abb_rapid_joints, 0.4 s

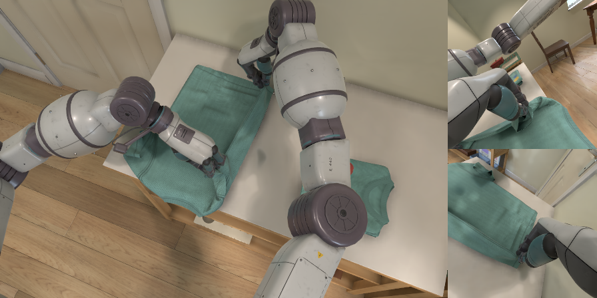R joints 117 13 -69 49 88 -87 -54, 933 -22 836, -2 -28 -96, 3 96 -28, 0, tips 19 53 153, 31 64 155, 6 63 154. L joints 89 41 -47 116 95 -70 -28, 621 4 872, -1 -25 -97, 0 97 -25, 0, tips 22 -49 154, 31 -65 155, 5 -60 154. Torso joints 281. Base. Camera 361 -210 1743, 34 21 -92, 40 -91 -6
T_ROB_R: MoveAbsJ [117.4,12.6,-69.0,48.8,88.0,-86.8,-53.9], vmax, fine, tool0;
T_ROB_R: g_MoveTo 0.0;
T_ROB_R: Set_thumb [18.9,52.7,153.3];
T_ROB_R: Set_index [30.5,64.3,155.5];
T_ROB_R: Set_middle [6.5,63.1,154.1];
T_ROB_L: MoveAbsJ [88.7,40.8,-46.6,116.3,95.1,-70.1,-28.0], vmax, fine, tool0;
T_ROB_L: g_MoveTo 0.0;
T_ROB_L: Set_thumb [21.9,-48.7,153.7];
T_ROB_L: Set_index [30.8,-65.2,155.5];
T_ROB_L: Set_middle [5.1,-59.6,154.2];
Set_torso [281.3];
Set_base [0.0,0.0,0.0];

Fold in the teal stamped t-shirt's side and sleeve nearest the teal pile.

T_ROB_R: MoveAbsJ [117.7,11.0,-70.1,47.7,86.6,-86.9,-53.4], vmax, fine, tool0;
T_ROB_R: Set_thumb [25.9,87.5,137.0];
T_ROB_R: Set_index [28.0,37.8,142.9];
T_ROB_R: Set_middle [7.0,53.2,148.7];
T_ROB_L: MoveAbsJ [85.3,43.7,-44.7,116.1,98.2,-67.7,-33.0], vmax, fine, tool0;
T_ROB_L: Set_thumb [25.6,-85.0,137.1];
T_ROB_L: Set_index [28.2,-39.8,143.5];
T_ROB_L: Set_middle [6.9,-49.1,148.3];
